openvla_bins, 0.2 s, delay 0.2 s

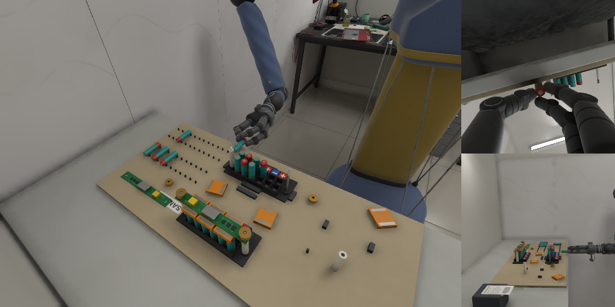R 44 -54 797, -52 60 -61, 80 7 -60, 2, tips 0 -14 175, 15 18 178, -15 4 175. Base. Camera 529, -5 -74 -67

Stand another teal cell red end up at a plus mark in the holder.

127 119 119 130 129 127 0 128 128 128 128 128 128 128 128 128 128 128 128
